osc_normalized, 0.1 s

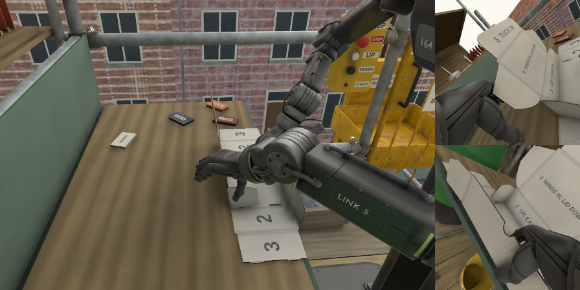R 378 -159 33, -2 -1 -100, 94 35 -2, 44, tips 13 13 104, 18 73 105, 3 67 105, -11 64 102, -23 66 92. L 541 41 150, 18 -18 -97, -67 70 -26, 63, tips 13 -1 105, 18 -77 105, 3 -77 105, -10 -78 102, -23 -77 91. Base. Camera 605 507 559, -10 -83 -56, -99 11 1

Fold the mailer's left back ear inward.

[0.000, 0.000, 0.000, 0.000, 0.000, 0.000, -0.08, 0.000, 0.000, 0.000, 0.000, 0.000, 0.000, 0.000, 0.000, 0.000, 0.000, 0.000, 0.000, 0.000, 0.000, 0.000, -0.070, 0.004, 0.014, 0.000, 0.000, 0.000, -0.56, 0.000, 0.000, 0.000, 0.000, 0.000, 0.000, 0.000, 0.000, 0.000, 0.000, 0.000, 0.000, 0.000, 0.000, 0.000, 0.000, 0.000, 0.000]
